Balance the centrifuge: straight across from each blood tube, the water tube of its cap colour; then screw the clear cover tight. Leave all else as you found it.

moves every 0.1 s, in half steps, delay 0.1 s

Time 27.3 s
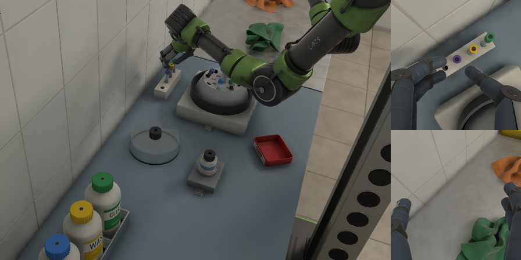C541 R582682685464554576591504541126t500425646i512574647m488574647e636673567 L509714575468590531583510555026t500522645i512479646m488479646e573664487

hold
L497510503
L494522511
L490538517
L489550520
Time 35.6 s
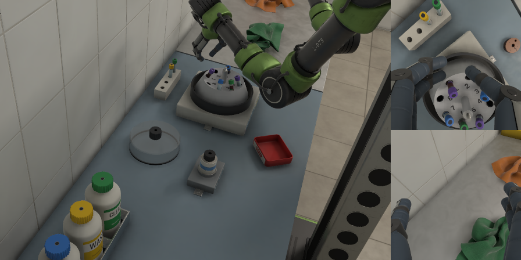C541 R581682685464554576591504541126t500425646i512574647m488574647e636673567 L534704577486596525590502543026t500522645i512479646m488479647e579666487

L407534559520536522500
L408542561516530517500
L418542552512520513500
L433538542507512508500
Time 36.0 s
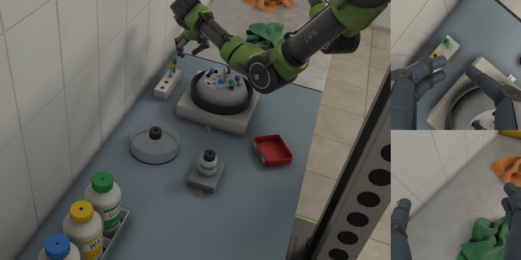C541 R581682685464554576591504541126t500425646i512574647m488574647e636673567 L520709587482591538596509526026t500522645i512479646m488479647e571661494

L458524525
L479512513
hold
hold
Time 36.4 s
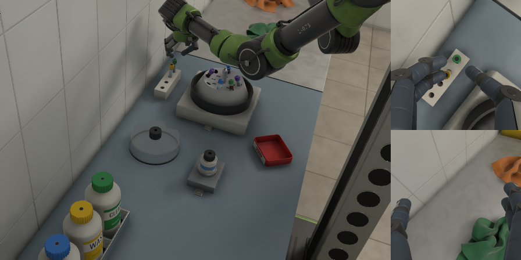C541 R581682685464554576591504541126t500425646i512574647m488574647e636673567 L513714592481590540597510523026t500522645i512479646m488479647e564655500

hold
hold
L500510504
L498522512
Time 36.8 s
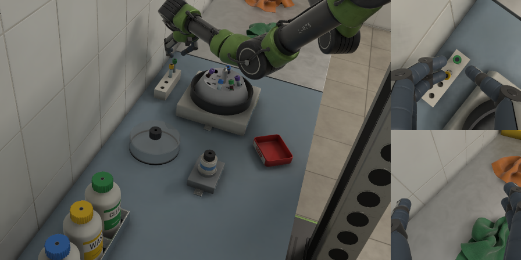C541 R582682685464554576591504541126t500425646i512574647m488574647e636673567 L513714592481589540597510523026t500522645i512479646m488479647e564655500

L497538519
L496550521
L496550517
L499546509
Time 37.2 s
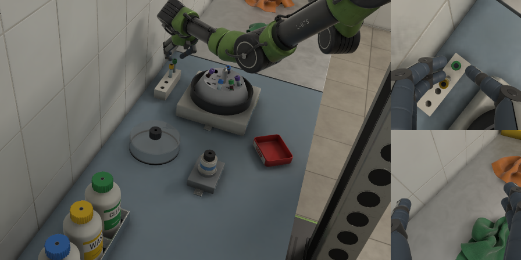C541 R581682685464554576591504541126t500425646i512574647m488574647e636673567 L512720595481589540597510523026t500522645i512479646m488479647e562652503

L501530502
hold
hold
hold
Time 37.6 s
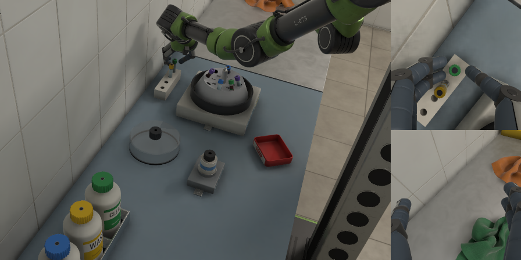C541 R581682685464554576591504541126t500425646i512574647m488574647e636673567 L512725596481590540597510523026t500522645i512479646m488479647e560650506

hold
Lt500496500i500504500m500504500
Lt500492500i500507500m500508500
Lt500497499i500502499m500503499
Lt500498500i500502500m500502500
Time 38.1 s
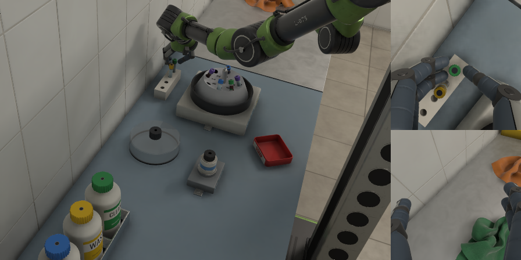C541 R581682685464554576591504541126t500425646i512574647m488574647e636673567 L512725596481589540597510523017t500517645i512483646m488483647e560650506

Lt500496500i500504500m500504500
Lt500497501i500504501
Lt500496500i500504500m500505500
Lt500499500i500501500m500501500
Lt500495498i500503499m500503499
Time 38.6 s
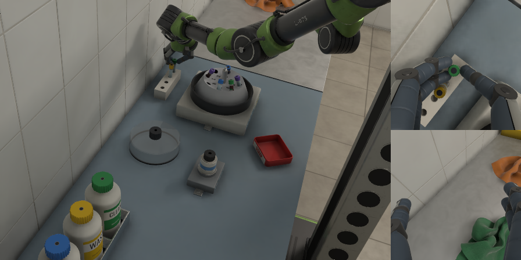C541 R581682685464554576591504541126t500425646i512574647m488574647e636673567 L512725596481589540597510523010t500514646i512487647m488487647e560650506

Lt500494497i500504498m500504498
L501494497
L501476497t500495498i500505498m500505498
L501452497i500504499
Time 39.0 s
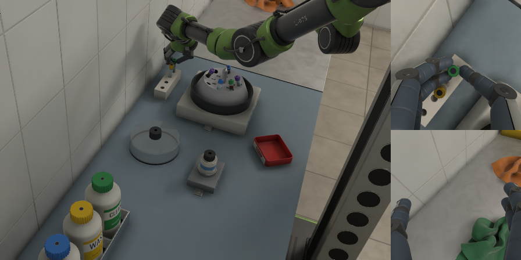C541 R581682685464554576591504541126t500425646i512574647m488574647e636673567 L512725596481589540597510523008t500512644i512488646m488487646e560650506

L503422497
L506396493503500501500
L516382485507494501500
L528378474512486502500
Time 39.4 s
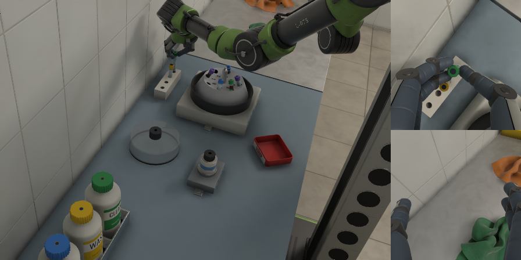C541 R581682685464554576591504541126t500425646i512574647m488574647e636673567 L512715596481589541597511523007t500512644i512488646m488488646e562652504

L549396456516476502500
L566416443522468502500
L579438434526464500500
L583454428529460501500
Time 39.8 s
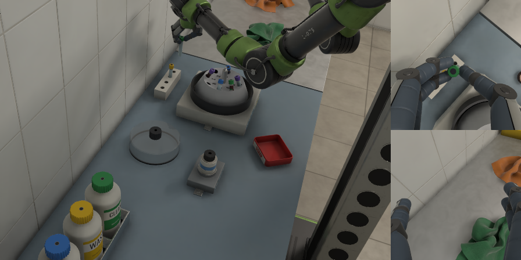C541 R581682685464554576591504541126t500425646i512574647m488574647e636673567 L517698591475586545594510533007t500512644i512488646m488488646e570660495

L585462427529460501500
L583468428529458503500
L587470426529458503500
L590472423529460503500
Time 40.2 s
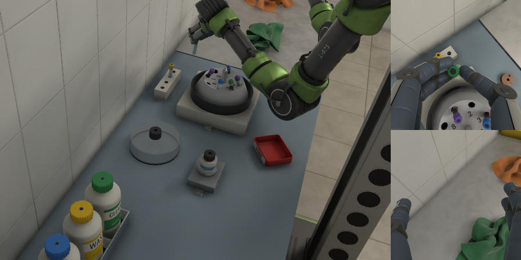C541 R582682685464554576591505541126t500425646i512574647m488574647e636673567 L530692581464579550584504553007t500512644i512488646m488488646e586670477

L595480419527464502500
L594492417522472502500
L584502425515480500500
L568510438509488501500
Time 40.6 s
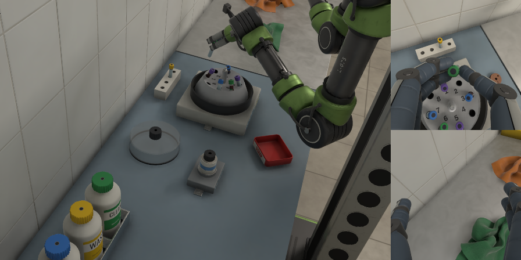C541 R582682685464554576591505541126t500425646i512574647m488574647e636673567 L544688569453571553572497569007t500512644i512488646m488488646e602673457

L545508461
hold
hold
L503500497
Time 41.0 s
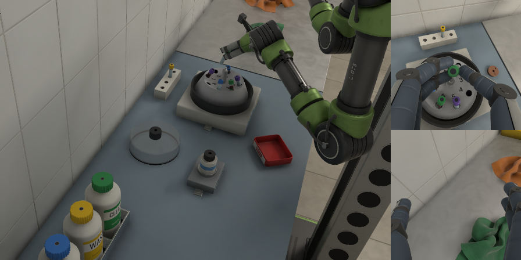C541 R582682684464554576591504541126t500425646i512574647m488574647e636673568 L552690561450569553568494573007t500512644i512488646m488488646e608672445

hold
hold
hold
L499516507499502503500
L495534515496502506500
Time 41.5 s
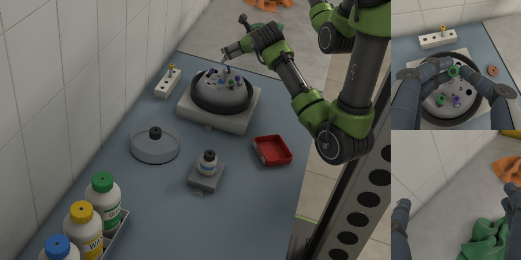C541 R581682685464554576591504541126t500425646i512574647m488574647e636673568 L552690561450569553568494573007t500512644i512488646m488488646e608671445

L492550523497502508500
L491554525497502508500
L492552523
L492548518
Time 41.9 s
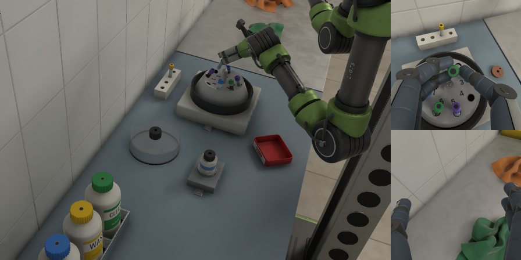C541 R581682685464554576591504541126t500425646i512574647m488574647e636673568 L551697565448568552569498572007t500512644i512488646m488488646e607672446

L492548518
L490550519t500496499m500506498
L491552521
L490550519
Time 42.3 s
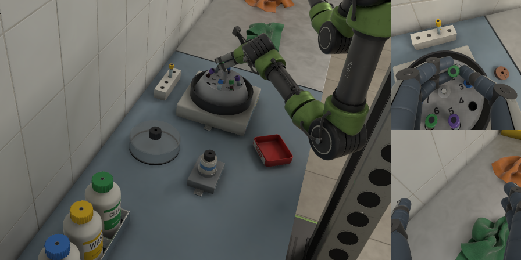C541 R581682685464554576591504541126t500425646i512574647m488574647e636673568 L549705568447567552569499572008t500513645i512488646m488488646e605672449

L494536513
hold
hold
hold
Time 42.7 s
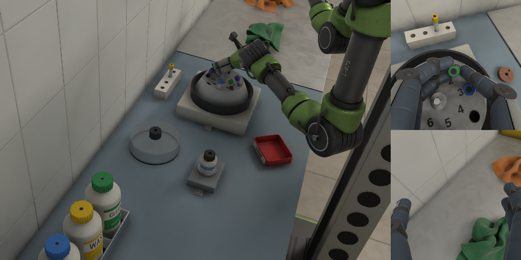C541 R581682685464554576591504541126t500425646i512574647m488574647e636673568 L548710571447567552569499572007t500513645i512489646m488488646e604672452

hold
L501500497500498500500t500496499i500502499m500504499
Lt500499500i500501500m500501500
Lt500501500i500499500m500499500
L502496495t500502500i500498500m500498500
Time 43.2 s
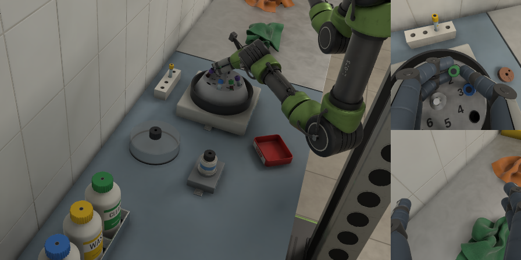C541 R581682685464554576591504541126t500425646i512574647m488574647e636673568 L548711571447568551569498573008t500513645i512488646m488488646e604673452

L504480490498502501500t500503500i500496500m500497500
L507462480t500504500i500495500m500496500
L498438468497500497500t500513500i500488500m500488500
L486422460493498494500t500516500i500484500m500484500
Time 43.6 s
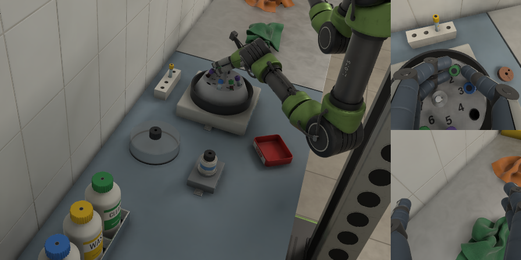C541 R581682685464554576591504541126t500425646i512574647m488574647e636673568 L549709570447568551569499572015t500516645i512485646m488485646e604672451

L477422458493498492500
L474434463493498492500t500506500
L481456473494498496500
L490476485497498497500
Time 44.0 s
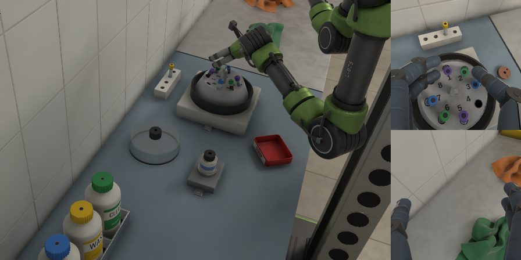C541 R581682685464554576591504541126t500425646i512574647m488574647e636673568 L546698564450571549569499573045t500532645i512470646m488470647e605672451

hold
hold
L501498497
hold
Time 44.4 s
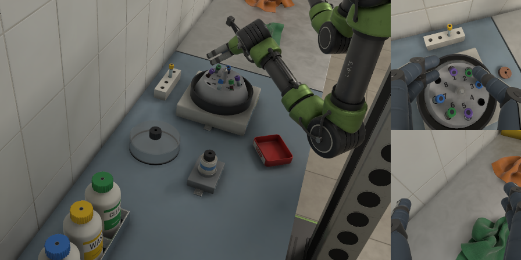C541 R581682685464554576591504541126t500425646i512574647m488574647e636673568 L545695562450573547568499573046t500532645i512469646m488469647e605672451

B499500500
B491503500
B478508500
B463513500
B452517500
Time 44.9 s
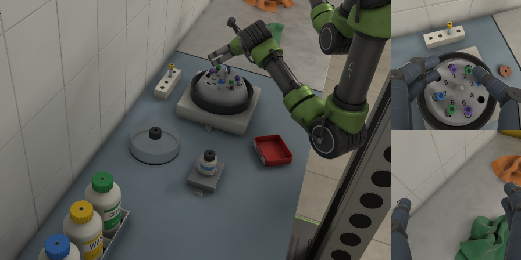C541 R583683683464554576591504541126t500425646i512574647m488574647e640673565 L547695561450573547568499573046t500532645i512469646m488469647e608672449

B448518500
B451517500
B461514500
B476509500
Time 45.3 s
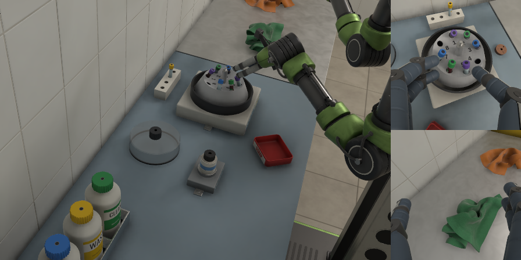C541 R603681667463553576591505541126t500425646i512574647m488574647e657673551 L566694545450572547568499573046t500532645i512469646m488469647e626672435

hold
hold
hold
hold
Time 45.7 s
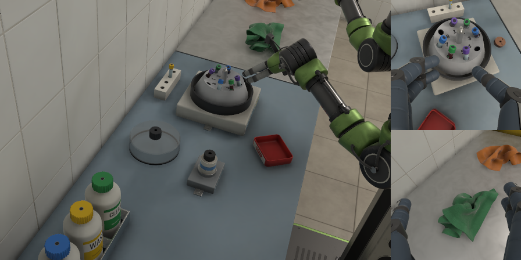C541 R607682664464554576591504541126t500425646i512574647m488574647e661673547 L570695542450573547568499573046t500532645i512469646m488469647e630672431

hold
hold
hold
hold
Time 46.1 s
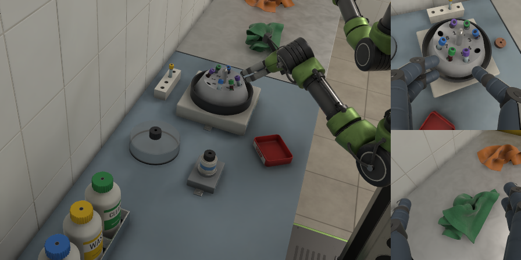C541 R607682664464554576591505541126t500425646i512574647m488574647e661673547 L570695542450573547568499573046t500532645i512469646m488469647e630672431

hold
hold
hold
hold
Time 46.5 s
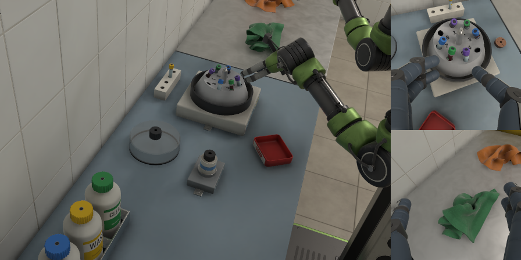C541 R606682665464554576591504541126t500425646i512574647m488574647e661673547 L569695542450573547568499573046t500532645i512469646m488469647e630672431

hold
L481500486
L460504475499496498500
L427510458499490496500
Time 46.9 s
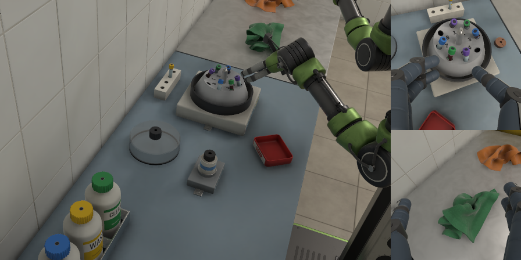C541 R607682664464554576591505541126t500425646i512574647m488574647e661673547 L569695542450573547568499573046t500532645i512469646m488469647e630672431

L407516445495484493500
L389524433494478491500
L381530429493474488500
L378534426493472488500
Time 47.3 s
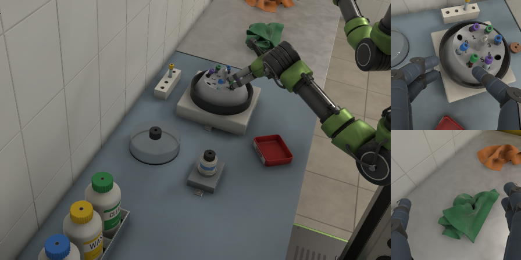C541 R606682664464554576591504541126t500425646i512574647m488574647e661673547 L556697535449575542563499578046t500532645i512469646m488469647e630673434

L376534427490470487500
L376534427490468487500
L376536427490468487500
L378538428490470487500
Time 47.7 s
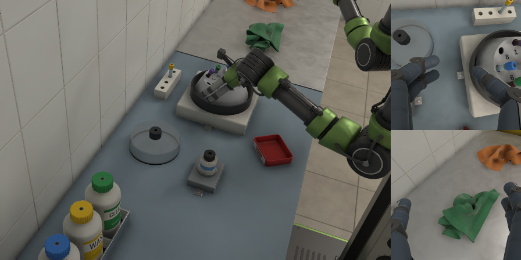C541 R606682664464554576591504541126t500425646i512574647m488574647e661673547 L537703523450580531550498586046t500532645i512469646m488469647e624673440

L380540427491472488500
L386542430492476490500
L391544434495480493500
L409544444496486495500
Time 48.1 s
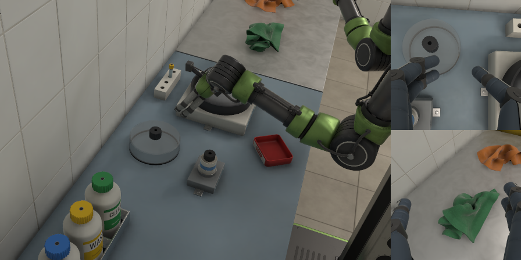C541 R606682664464554576591504541126t500425646i512574647m488574647e661673547 L518709512452585520536499593046t500532645i512469646m488469647e614672444

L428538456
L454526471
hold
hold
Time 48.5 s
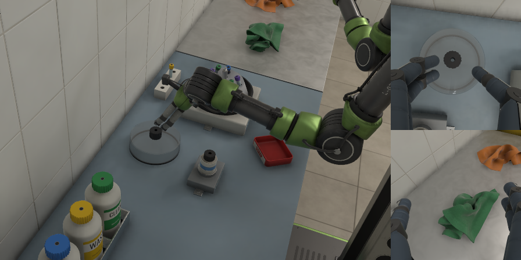C541 R606682664464554576591504541126t500425646i512574647m488574647e661673547 L505716505453587516531500595046t500532645i512469646m488469647e606671446

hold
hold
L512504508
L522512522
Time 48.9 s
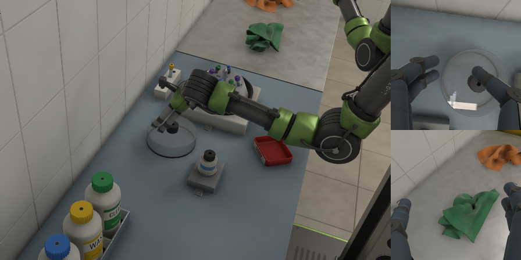C541 R607682664464554576591504541126t500425646i512574647m488574647e661673547 L504716504452587515531500595046t500532645i512469646m488469647e605670447

L537524539
L548532550
L546540546
L536546537
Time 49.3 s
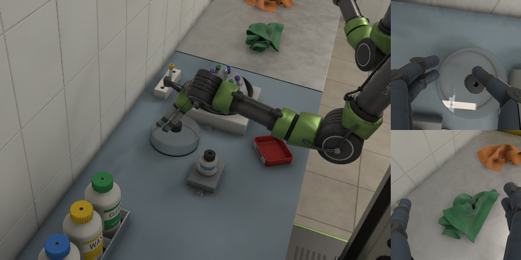C541 R606682664464554576591504541126t500425646i512574647m488574647e661673547 L508719509452587515531500595046t500532645i512469646m488469647e608671447

L523550521
L512546508
L505532502
hold
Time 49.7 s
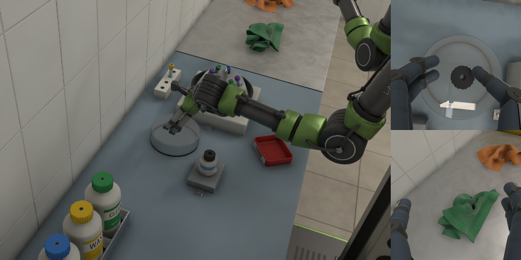C541 R607682664464554576591504541126t500425646i512574647m488574647e661673547 L512727514452586515531500595046t500532645i512469646m488469647e609671447

hold
hold
hold
L501478497
L504464499
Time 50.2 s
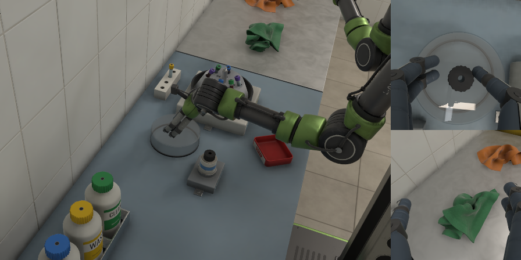C541 R606682664464554576591504541126t500425646i512574647m488574647e661673547 L513729514452587515531500595046t500532645i512469646m488469647e609671447

L512466504500502500500
L522486506
L522512506
L514528503
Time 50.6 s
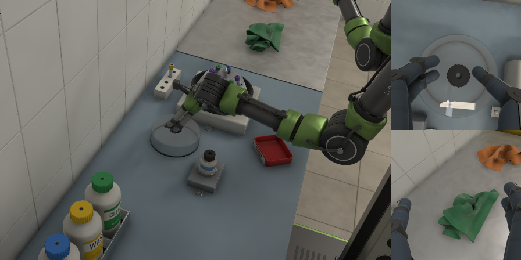C541 R606682664464554576591504541126t500425646i512574647m488574647e661673547 L514725514452587516531500595046t500532645i512469646m488469647e610671447

L507526501
hold
L502506499
hold
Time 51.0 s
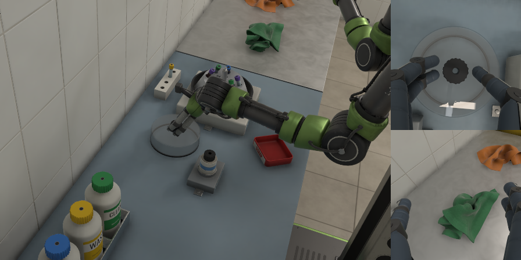C541 R606682664464554576591504541126t500425646i512574647m488574647e661673547 L516729515452587516531500595046t500532645i512469646m488469647e611671447

hold
hold
Lt500496500i500504500m500504500
Lt500495500i500505500m500505500
Lt500495500m500505500
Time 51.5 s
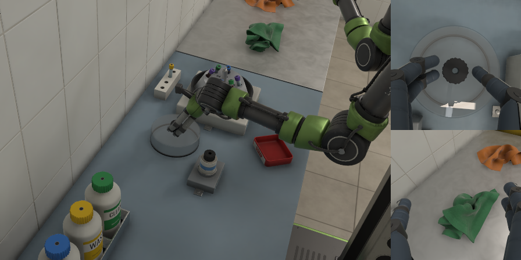C541 R607682664464554576591504541126t500425646i512574647m488574647e661673547 L516729515452587516532500595045t500531645i512469646m488470647e611671447

Lt500495500i500505500m500505500
Lt500495500i500505500m500505500
Lt500495500i500505500m500505500
Lt500501500i500505500m500501500
